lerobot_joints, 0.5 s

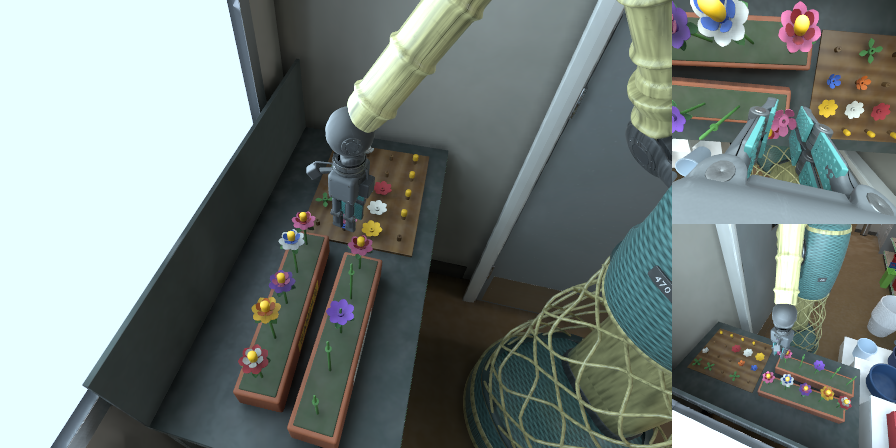R joints 148 5 -9 114 -1 -33 30, 664 -336 232, 0 -1 -100, -65 -76 1, 27. Torso joints 638. Base. Camera 808 222 912, -13 -62 -78, -97 22 -2
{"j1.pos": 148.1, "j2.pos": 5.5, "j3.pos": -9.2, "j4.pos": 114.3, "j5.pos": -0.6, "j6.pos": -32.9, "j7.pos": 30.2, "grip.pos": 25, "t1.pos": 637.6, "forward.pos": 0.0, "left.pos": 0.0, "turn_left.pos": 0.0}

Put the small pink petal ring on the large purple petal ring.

{"j1.pos": 147.2, "j2.pos": -1.1, "j3.pos": -0.5, "j4.pos": 109.1, "j5.pos": 1.4, "j6.pos": -37.4, "j7.pos": 31.5, "grip.pos": 22, "t1.pos": 637.6, "forward.pos": -0.1, "left.pos": 0.0, "turn_left.pos": 0.0}
